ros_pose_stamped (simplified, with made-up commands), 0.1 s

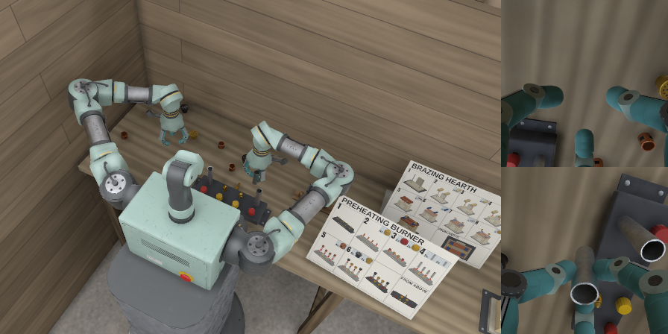R 439 -68 999, 0 0 -100, -97 26 0, 17, tips 0 -17 146, 15 8 146, -13 8 146. L 445 299 990, 0 0 -100, 77 64 0, 44, tips 0 30 146, 26 -15 146, -26 -15 147. Base. Camera -393 -288 2232, 56 17 -81, 41 -90 10
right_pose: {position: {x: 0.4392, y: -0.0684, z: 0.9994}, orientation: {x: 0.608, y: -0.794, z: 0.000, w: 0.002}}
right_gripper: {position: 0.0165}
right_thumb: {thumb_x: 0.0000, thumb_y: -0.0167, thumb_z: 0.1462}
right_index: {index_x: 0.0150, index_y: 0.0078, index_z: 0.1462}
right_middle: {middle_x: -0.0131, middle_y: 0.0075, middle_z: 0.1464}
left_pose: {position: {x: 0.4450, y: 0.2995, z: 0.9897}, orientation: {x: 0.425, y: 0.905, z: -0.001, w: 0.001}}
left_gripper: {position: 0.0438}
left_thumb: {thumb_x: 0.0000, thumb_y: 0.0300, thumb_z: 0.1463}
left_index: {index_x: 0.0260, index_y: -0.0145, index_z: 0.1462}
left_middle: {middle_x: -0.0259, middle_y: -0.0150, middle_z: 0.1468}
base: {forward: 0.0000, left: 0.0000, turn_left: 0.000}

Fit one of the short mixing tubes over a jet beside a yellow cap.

right_pose: {position: {x: 0.4086, y: -0.0070, z: 0.9986}, orientation: {x: 0.665, y: -0.747, z: -0.001, w: 0.002}}
right_gripper: {position: 0.0020}
right_thumb: {thumb_x: 0.0000, thumb_y: -0.0061, thumb_z: 0.1420}
right_index: {index_x: 0.0017, index_y: 0.0002, index_z: 0.1392}
right_middle: {middle_x: 0.0000, middle_y: -0.0001, middle_z: 0.1389}
left_pose: {position: {x: 0.4449, y: 0.2995, z: 0.9898}, orientation: {x: 0.425, y: 0.905, z: -0.001, w: 0.001}}
left_gripper: {position: 0.0437}
left_thumb: {thumb_x: 0.0000, thumb_y: 0.0301, thumb_z: 0.1463}
left_index: {index_x: 0.0262, index_y: -0.0145, index_z: 0.1461}
left_middle: {middle_x: -0.0255, middle_y: -0.0148, middle_z: 0.1467}
